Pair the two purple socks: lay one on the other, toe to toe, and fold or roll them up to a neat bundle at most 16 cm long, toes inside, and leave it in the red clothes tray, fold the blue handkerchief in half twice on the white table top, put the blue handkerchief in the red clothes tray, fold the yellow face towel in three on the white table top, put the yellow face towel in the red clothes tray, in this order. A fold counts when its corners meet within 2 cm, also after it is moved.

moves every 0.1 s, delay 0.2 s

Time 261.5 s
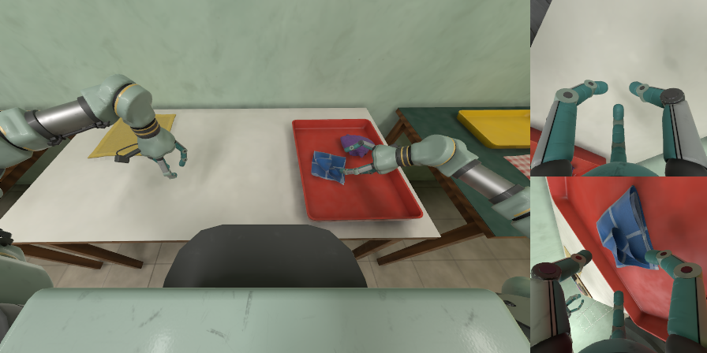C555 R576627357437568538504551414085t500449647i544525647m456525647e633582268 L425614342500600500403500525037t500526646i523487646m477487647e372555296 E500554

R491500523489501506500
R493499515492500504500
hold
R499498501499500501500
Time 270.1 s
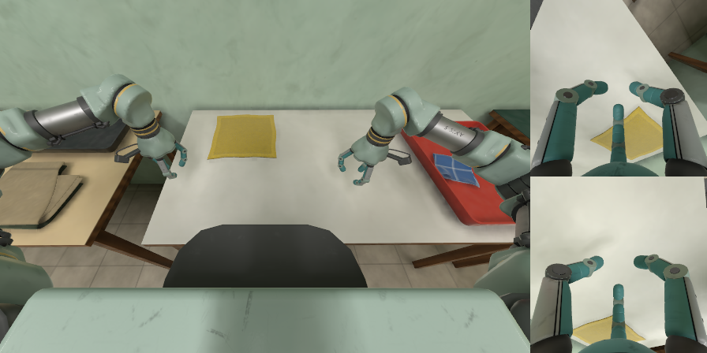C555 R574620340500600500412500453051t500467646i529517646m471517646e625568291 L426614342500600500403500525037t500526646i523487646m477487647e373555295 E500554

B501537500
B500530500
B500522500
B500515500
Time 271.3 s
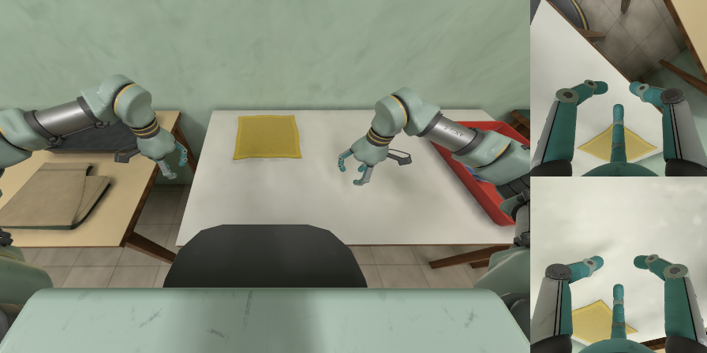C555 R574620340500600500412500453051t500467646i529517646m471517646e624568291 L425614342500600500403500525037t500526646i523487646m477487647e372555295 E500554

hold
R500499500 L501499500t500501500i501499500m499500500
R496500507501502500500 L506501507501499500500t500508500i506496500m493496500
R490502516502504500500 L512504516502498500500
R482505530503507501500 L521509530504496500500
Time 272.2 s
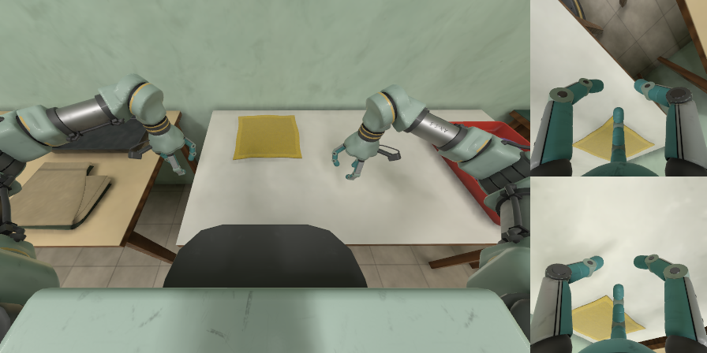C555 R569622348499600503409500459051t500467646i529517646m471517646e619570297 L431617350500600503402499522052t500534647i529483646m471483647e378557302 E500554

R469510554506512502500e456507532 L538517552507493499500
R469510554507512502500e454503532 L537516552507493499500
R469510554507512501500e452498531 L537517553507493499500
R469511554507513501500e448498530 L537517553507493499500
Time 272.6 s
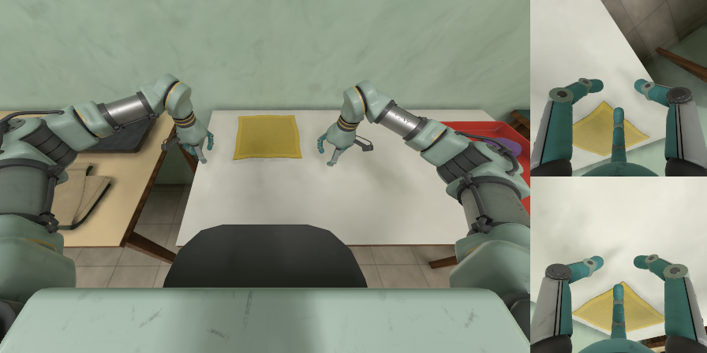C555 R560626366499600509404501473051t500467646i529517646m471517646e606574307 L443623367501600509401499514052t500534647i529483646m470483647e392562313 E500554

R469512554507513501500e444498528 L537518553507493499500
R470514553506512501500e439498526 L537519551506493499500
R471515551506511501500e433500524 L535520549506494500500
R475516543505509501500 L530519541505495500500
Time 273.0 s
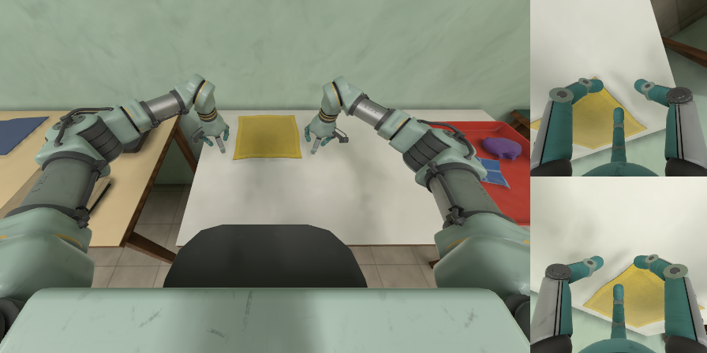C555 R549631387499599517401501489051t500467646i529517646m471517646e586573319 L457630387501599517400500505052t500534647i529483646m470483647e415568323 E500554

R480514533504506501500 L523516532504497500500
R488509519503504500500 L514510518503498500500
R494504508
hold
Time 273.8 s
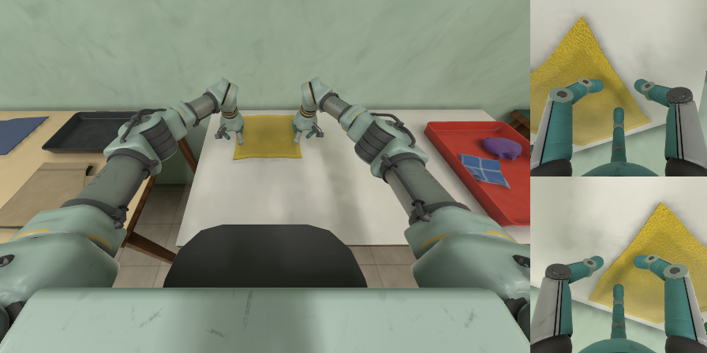C555 R540637403501598522400501500051t500467646i529517646m471517646e567573324 L468637402500598522400500499052t500534647i529483646m470483647e434571327 E500554

hold
hold
R501497496 L499497497
hold
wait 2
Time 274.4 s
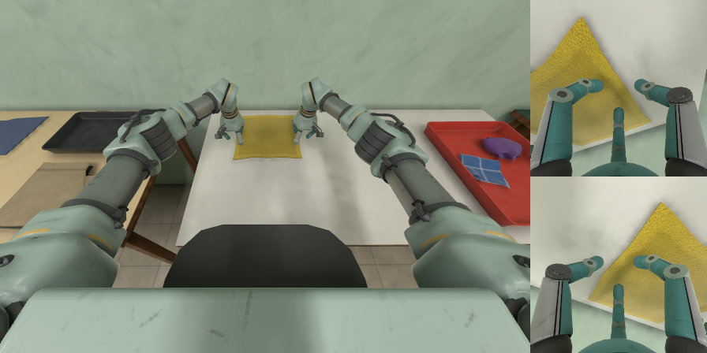C555 R540637403501598522400501500051t500467646i529517646m471517646e568573324 L468637402500597522400500499052t500534647i529483646m470483647e434571327 E500554

hold
R499505501 L500505501
R498512504 L500512504
R498518504 L501519504
R498519501 L500520501
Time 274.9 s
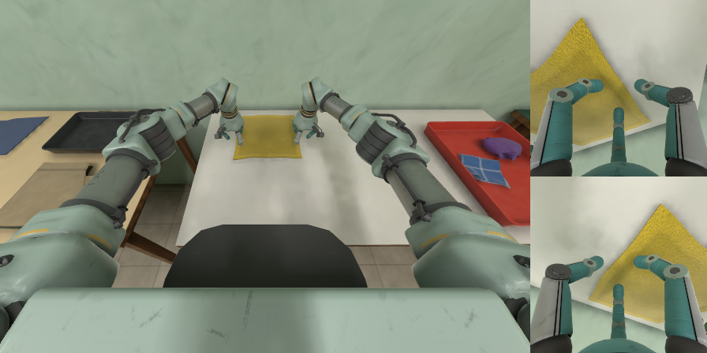C555 R540637403501598522400501500051t500467646i529517646m471517646e567574324 L468637402500597522400500499052t500534647i529483646m470483647e434571327 E500554

R500515490497500500500 L500515490497500500500
R500509477493500500500 L500508479493500500500
R501505464488501500500 L500504466488501500500
R501505455486501500500i505502502 L500505459485501500500i504499502
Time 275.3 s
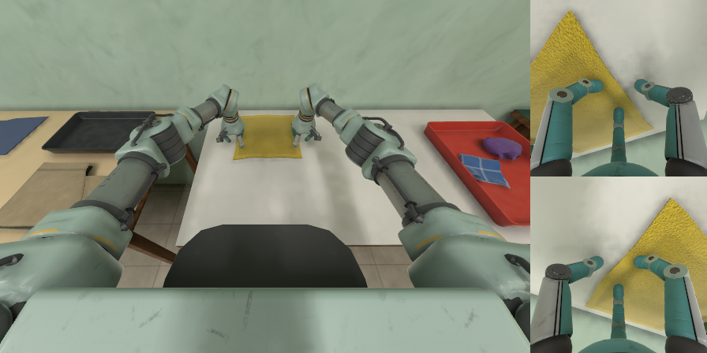C555 R539643404500598521400501499050t500467646i528516646m471517646e562576324 L468643403500598522400500499051t500534647i528483645m470483647e439574327 E500554

R501505455485501500500i507502502 L499505458485502500500i506499502
R501505459487501500500i509502503 L499504463487501500500i508499503
R501504471491501500500i510502503 L499503473491501500500i510498503
Ri511503503 Li511498503
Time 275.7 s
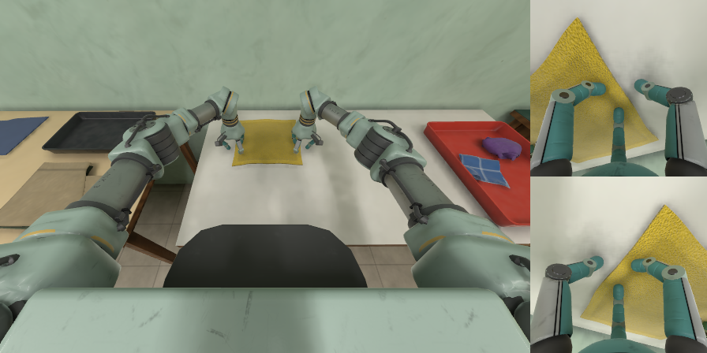C555 R539644391500600506400500500048t500467646i523516645m471517646e570577323 L468645391500600506400500500049t500534647i523484645m470483647e433574326 E500554

Ri512503503 Li511498503
Ri513503503 Li512498503
Rm500501501 Li512498503
Ri513503503 Li513498503m499499501
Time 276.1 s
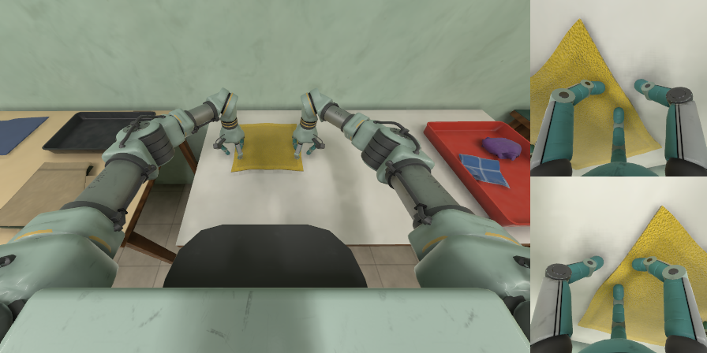C555 R540644386500600501400500501049t500467646i525516645m471517646e572577323 L468645387501600501400501501049t500534647i525484646m471484646e431574326 E500554

Rt500505500i501498502m503498501 L500503496t500495500i500502501m503502500
R499503496i498498501 Li498503501m503502501
Ri498497501m503497500 L501503497t500495500i497503500
R499504497499500499500t500505500i497497500m504498500 Lt500495500i497502500m504502500
R499504498i497497500m505498500 L501504498t500495500i496503500m505502500
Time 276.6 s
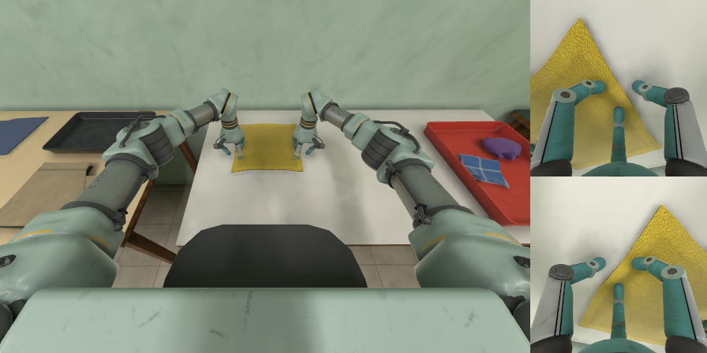C555 R539644386499600501400499501044t500471646i525515646m472515647e572577323 L468644387501600501400501501044t500529646i525485646m472485647e432574327 E500554

R499504498t500505500i496498500 Lt500495500m505502500
R499504498t500505500i496498500m505498500 L501504498t500495500m505502500
Lt500495500i496502500m505502500
R499504498t500504500i496499500m505499500 L501503498t500495500m505502500
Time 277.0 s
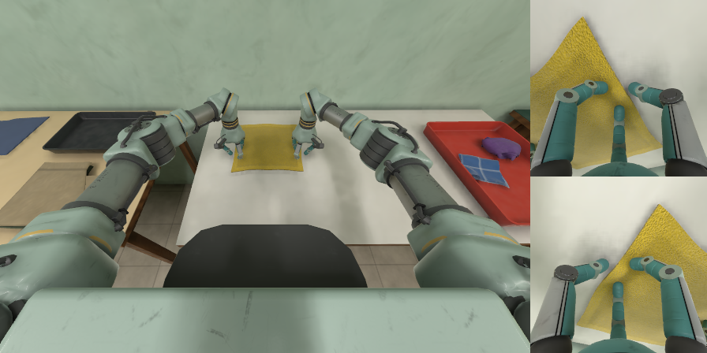C555 R539644386500600501400500501036t500477646i523513646m475513646e571577323 L469644387501600501400501501036t500523646i523488646m475487647e432574327 E500554

Rt500505500i496499500m505499500 Lt500495500i496501500m505501500
R499504497 L501503497t500495500i496501500m505501500
R499503497t500505500i497499500m504499500 L501503497t500495500m505501500
R499503497t500505500i497499501m504499500 L501503497t500495500i496501500m505501500
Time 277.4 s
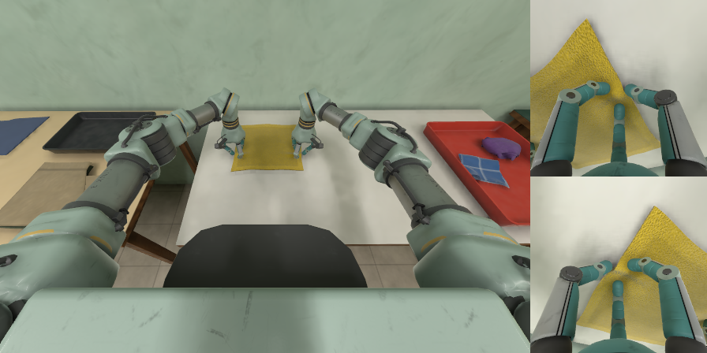C555 R538644386500600501400500501029t500482646i521511646m478512646e571577323 L469644387501600501400501501028t500518647i520489646m478489647e433574327 E500554

R499503497i497499501m504499500 L501503497t500495500i496501501m505501500
Rt500505500i497499501 L501503497t500495500m505501500
R499503498t500505500i496499500m504499500 L501503498t500495500i496501500m505502500
R499503498t500505500i495499500 L501503498t500495500i495502500m505502500
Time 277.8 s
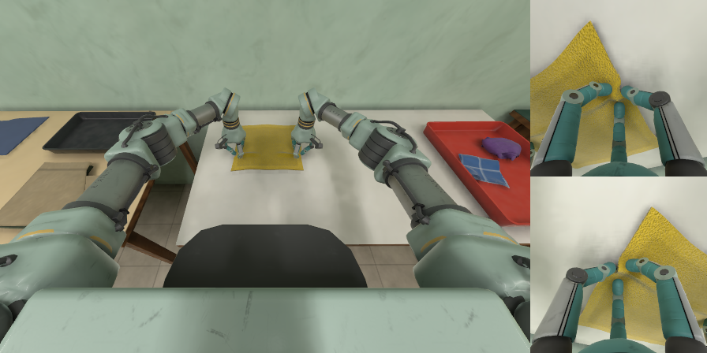C555 R537644386500600500400500501020t500487647i518509646m481510646e570577324 L470644387501600501400501501019t500512647i517491647m481490647e433574327 E500554

R499503499t500505500m504499500 L502503498t500494500m501499500
R499502498t500505500i496499501m504499501 Lt500494500i496502501
R499502498t500505500i496499501 L501502497t500494499i495502500
Rt500506499i495499500m504499500 Lt500496499i499500500m502499500
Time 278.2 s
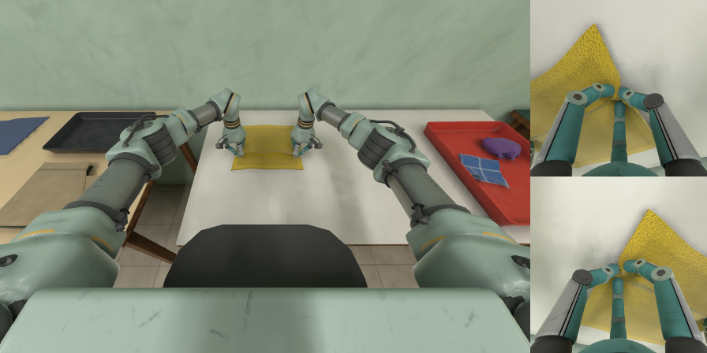C555 R537644386500600500400500501014t500492647i516507646m483509646e570577324 L470644387501600501400501501013t500507647i514493647m482492647e433574327 E500554

Rt500506500i494498500m506498500 Lt500494497i494503497m508503498
Rt500505499i498501499 Lt500490494i490506494m512505495
Rt500501499m506498500 Lt500489494i488507494m514507494
R500503498m507497499 Lt500489494i488507494
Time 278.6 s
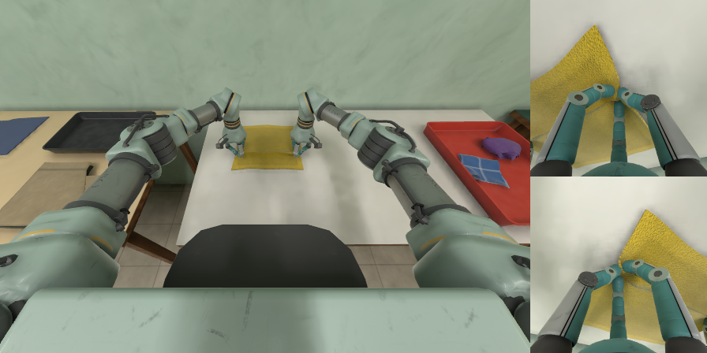C555 R537644386500600500400500501008t500496648i514507648m486507647e570577324 L470644387500600500400500501010t500506648i513492647m483492647e434574327 E500554

Rt500505498i494497498m505497498
Rt500509496i490495496m508495495 Lm510505495
Rt500512494i486493493m512494492
Rm511494493
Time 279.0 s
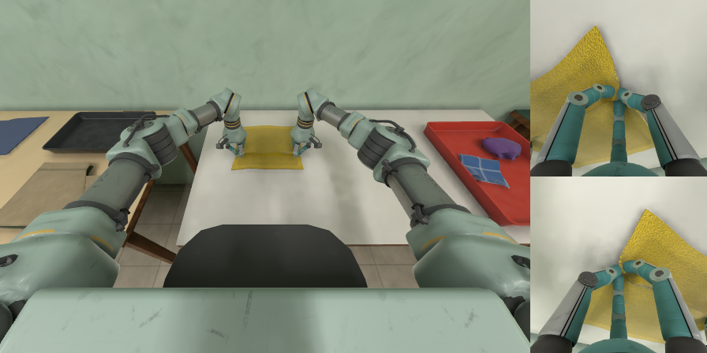C555 R537644386500600501400500501006t500497647i514507647m489506647e570577324 L471644386500600500400500501008t500505647i513492646m486493646e434574327 E500554

L500501498
R500501498
hold
hold
L500500498
hold
L500499498
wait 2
R500492493 L500491493
R500482486 L500482486
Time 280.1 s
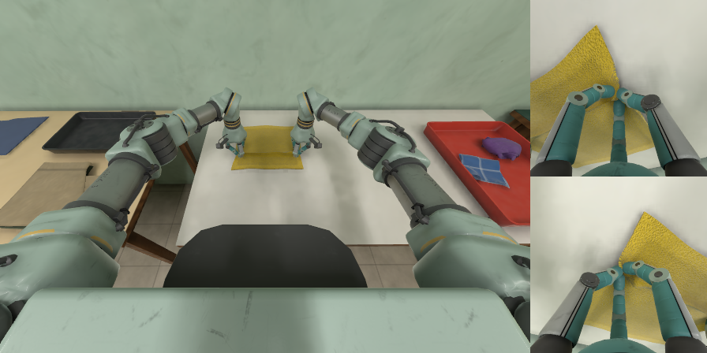C555 R537644386500600500400500501002t500499647i512508646m491506646e570577323 L470644386500600500400500501008t500505647i513492646m486493646e433574327 E500554

R500474470 L500473470
R501469453 L500470453
R501470439 L499471439
R501472432 L499473433
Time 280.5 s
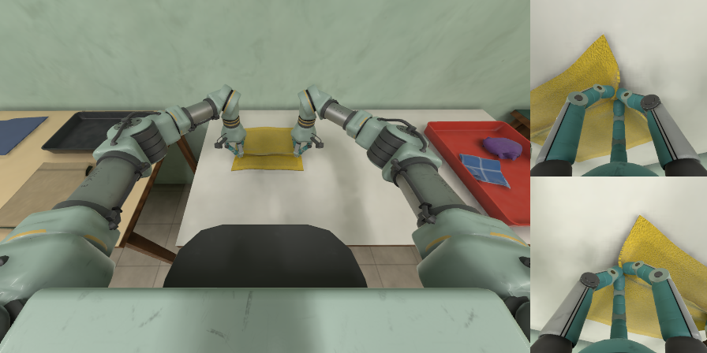C555 R537639380500600500400500501001t500499647i512508646m492506645e575575322 L471639381500600500400500501007t500504647i512492646m487493645e428572325 E500554

R501475430 L499475431
R501477430 L500476431
R501477431 L500476431
R500477433 L500477433
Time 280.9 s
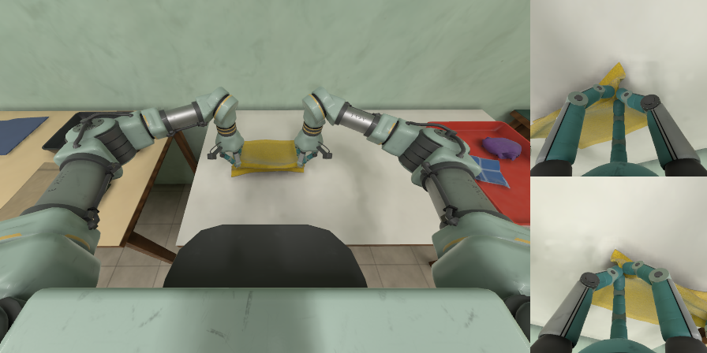C555 R537631360500600501400500501001t500499647i512508646m492506645e591574317 L470631360500600501400500501007t500504647i512492646m487493645e412569322 E500554

R500480442 L499480443
R500484455 L499484455
R500490472 L500490473
L500495486
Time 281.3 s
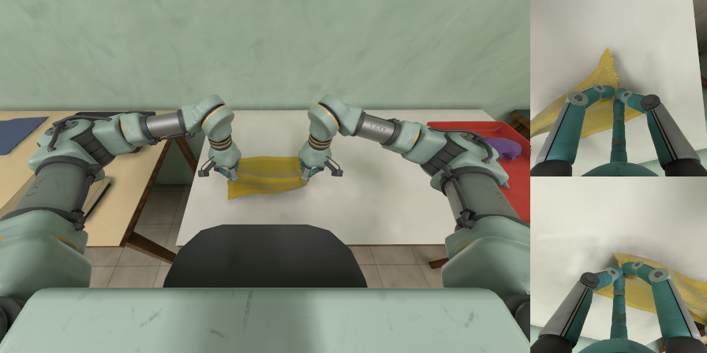C555 R536624339500600501400500501001t500499647i512508646m492506645e600572312 L470624340500600501400500501007t500504647i512492646m487493645e403568319 E500554

hold
hold
L500499499
hold
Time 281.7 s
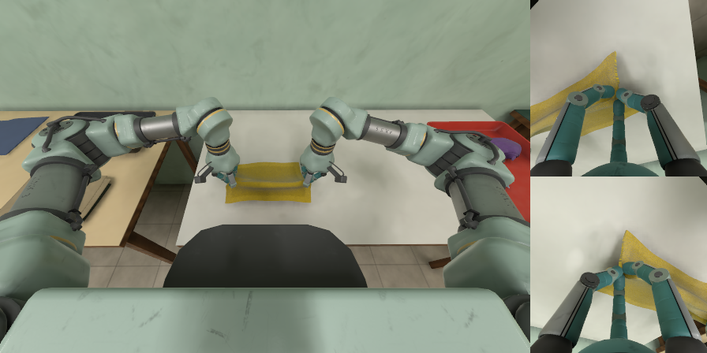C555 R536622334500600500400500501001t500499647i512508646m492506645e602572311 L470622335500600500400500501007t500504647i512492646m487493645e402567318 E500554

hold
hold
R500499500 L501499500
hold
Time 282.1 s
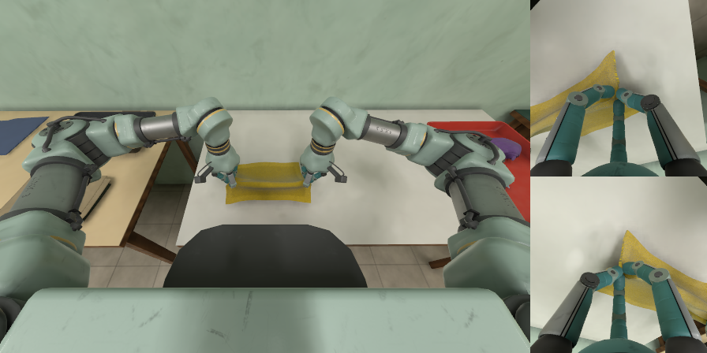C555 R536622334500600500400500501001t500499647i512508646m492506645e602572311 L470622335500600500400500501007t500504647i512492646m487493645e402567318 E500554

R500499500 L501499500
hold
hold
hold
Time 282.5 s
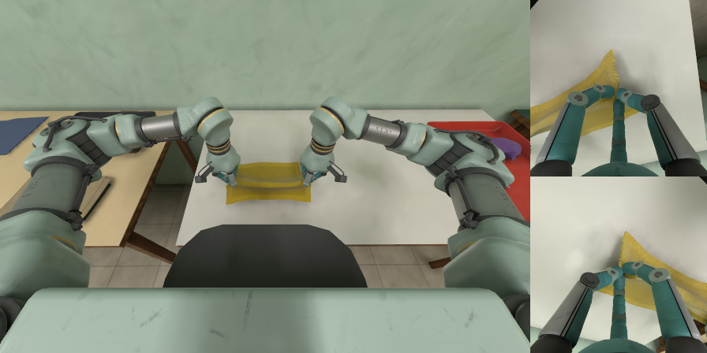C555 R536622335500600500400500501001t500499647i512508646m492506645e602572311 L470622335500600500400500501007t500504647i512492646m487493645e402567318 E500554

hold
hold
hold
hold
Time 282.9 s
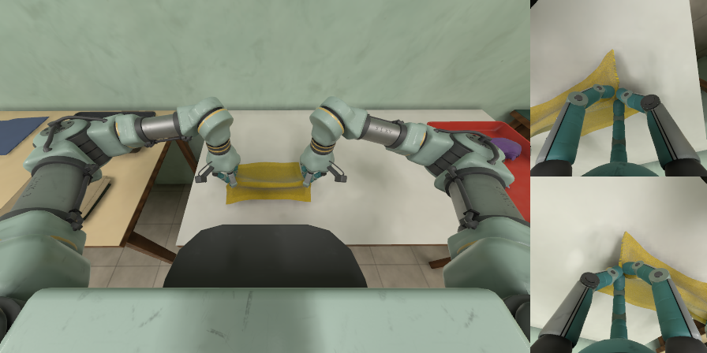C555 R536622335500600500400500501001t500499647i512508646m492506645e602572311 L470622335500600500400500501007t500504647i512492646m487493645e402567318 E500554

hold
hold
hold
hold
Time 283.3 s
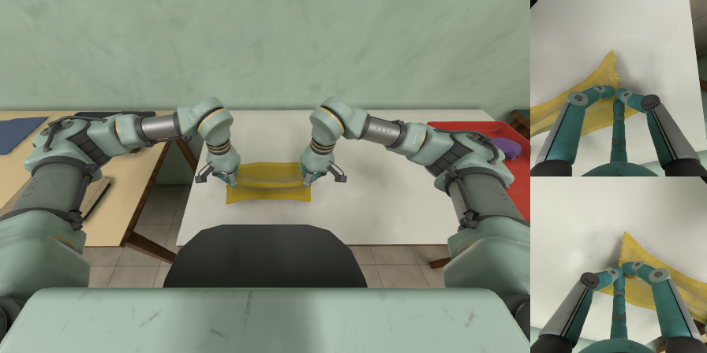C555 R536622335500600500400500501001t500499647i512508646m492506645e602572311 L470622335500600500400500501007t500504647i512492646m487493645e402567318 E500554

hold
hold
hold
hold
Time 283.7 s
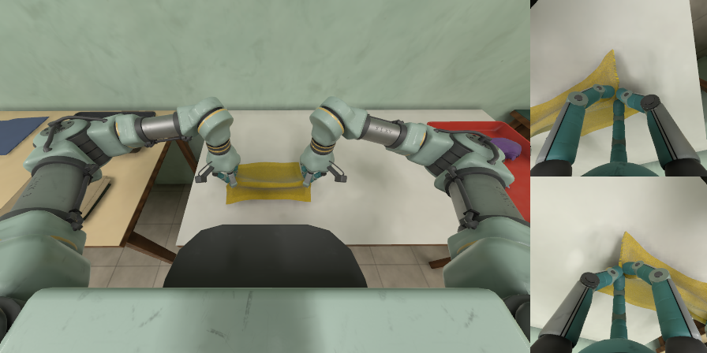C555 R536622335500600500400500501001t500499647i512508646m492506645e602572311 L470622335500600500400500501007t500504647i512492646m487493645e402567318 E500554

hold
R499500508 L499500505
R498502518 L497502512
R496505531 L496506523
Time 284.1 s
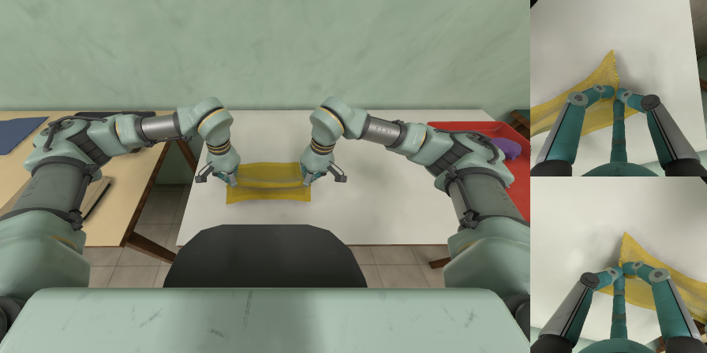C555 R536622335500600500400500501001t500499647i512508646m492506645e602572311 L470622335500600500400500501007t500504647i512492646m487493645e402567318 E500554

R495509540 L495509531
R494514545 L495514538
R494518546 L494518542
R495522544 L495522543
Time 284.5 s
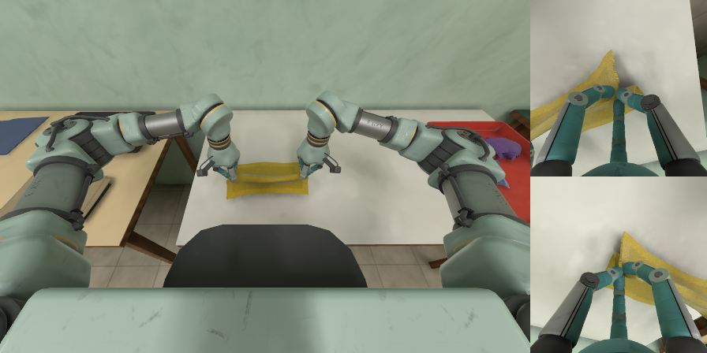C555 R535625345500600500400500501001t500499647i512508646m492506645e599572313 L469625343500600500400500501007t500504647i512492646m487493645e403567319 E500554

R496525542 L495525542
R497528541 L497527541
R498529539 L497528539
R498526534 L498526533
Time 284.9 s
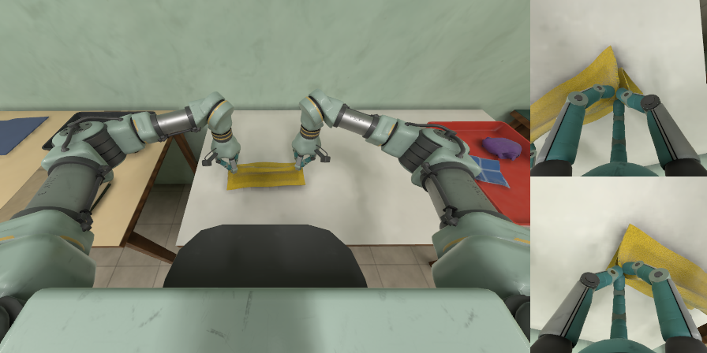C555 R534632360500600499400500501001t500499647i512508646m492506645e591574317 L468632357500600499400500501007t500504647i512492646m487493645e407570320 E500554

R499521526 L499522526
R500513515 L499513516
hold
hold
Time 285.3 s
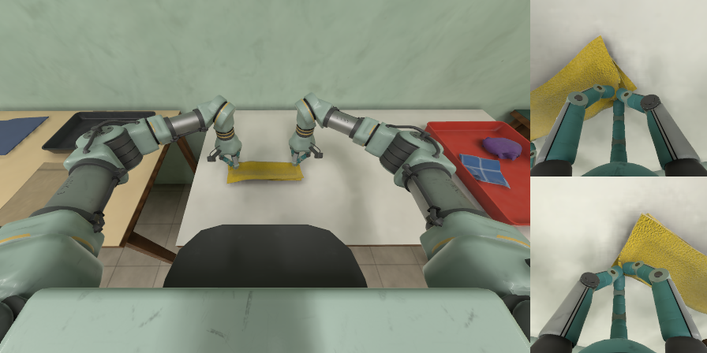C555 R533642371500600499400500501001t500499647i512508646m492506645e581578319 L467641368500600499400500501007t500504647i512492646m487493645e415574322 E500554

hold
R500499500
hold
hold
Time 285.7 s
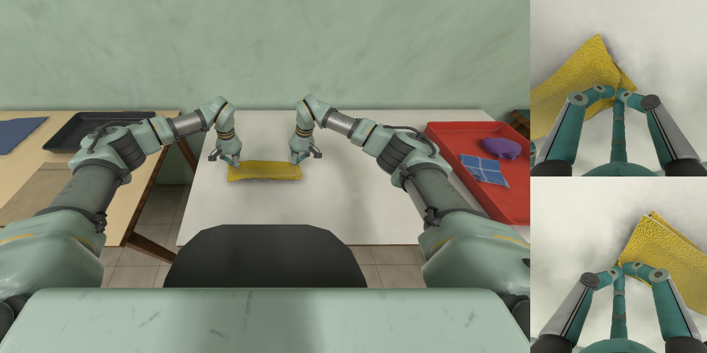C555 R534642372500600500400500501001t500499647i512508646m492506645e581578320 L467642369500600500400500501007t500504647i512492646m487493645e415575322 E500554

hold
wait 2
R503494499t500507496i490494495m506495496 L497494499t500493496i491506495m507503497
R505487499t500489501i502501499m494502500 L495488498t500509500i502500499m496497500
R506476496500497500500t500472501i517509500m479511501 L494476496500502501500t500523500i517491500m483490501
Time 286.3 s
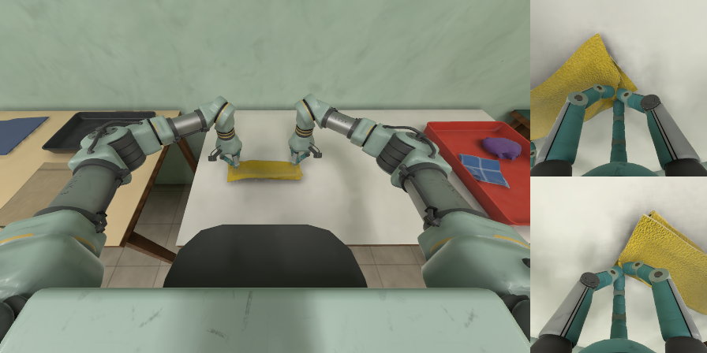C555 R534642372500600500400500501001t500499647i512508646m492506645e581578320 L467642369500600500400500501007t500504647i512492646m487493645e415575322 E500554

R504468492500494500500t500464501i523513500m474515501 L496469493500505500500t500533500i523487500m477487501
R497473485500488500500t500474499e508488500 L501472487500511500500t500528499
R490483478500483500500t500483498e505495499 L507484480500516500500t500517499
R485496473500479500500t500493499m495503500 L512495476500520500500
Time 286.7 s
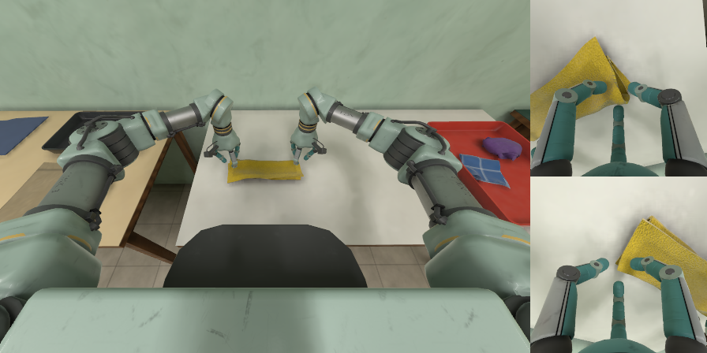C555 R535635371500600500400500497047t500469648i528516647m472516646e584574320 L465635368500600500400500504048t500530647i528483647m471483646e413571322 E500554

R483501472500477500500 L514501475500521500500
R483504472500477500500 L515503475500521500500
R483504472500477500500 L515504476500520500500
R483503473500478500500 L514503477500520500500
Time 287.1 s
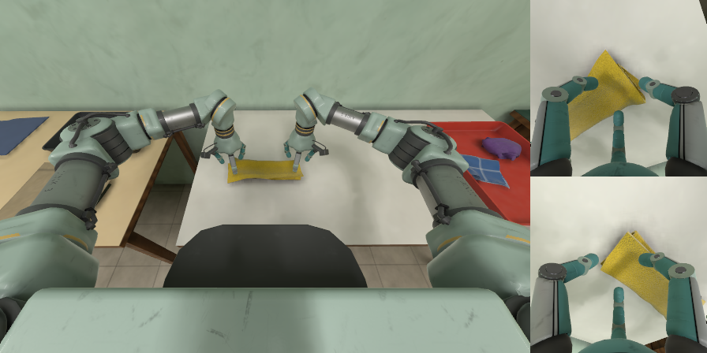C555 R530633362500600500404500471066t500459647i536521647m465521646e586574319 L469633360500600500404500528067t500541646i536479646m464479646e410569322 E500554

R485503476499480500500 L512503479500518500500
R489501483499486500500 L508502485500512500500
hold
hold
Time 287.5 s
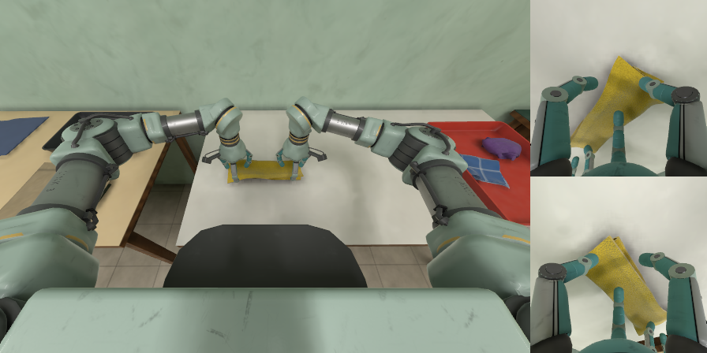C555 R525635355500600500412500452066t500459647i536521647m465521646e586574319 L473635354500600500411500546067t500541646i536479646m464479646e411569322 E500554

hold
hold
L496493502498497493500
L491488506497494487500
L485484511495490480500
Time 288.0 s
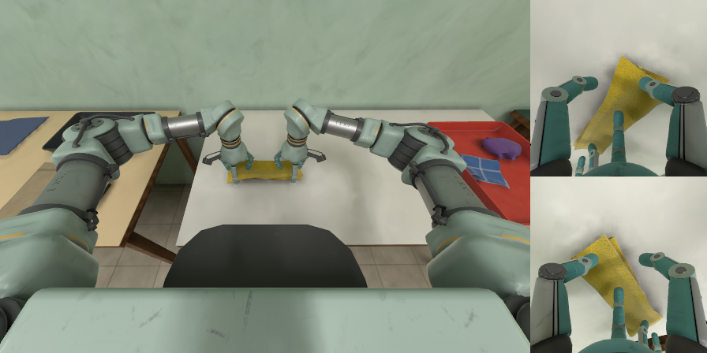C555 R524635354500600500414500448066t500459647i536521647m465521646e585574319 L474635353501600500412501548067t500541646i536479646m464479646e410569322 E500554

R500499499 L482485513495488476500
L481488514494487474500
L480491514494487473500
L480493514494487473500
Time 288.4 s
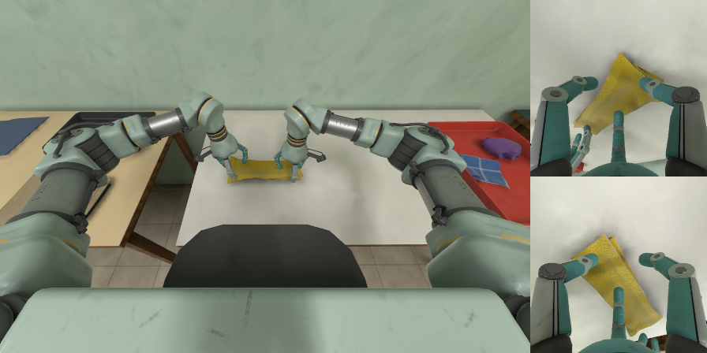C555 R524635354500600500414500448066t500459647i536521647m465521646e585574319 L470631356522598496410522538067t500541646i536479646m464479646e403572317 E500554

L480495514494487474500
L480498514494487474500
L482501514494487474500
L484505514495487473500
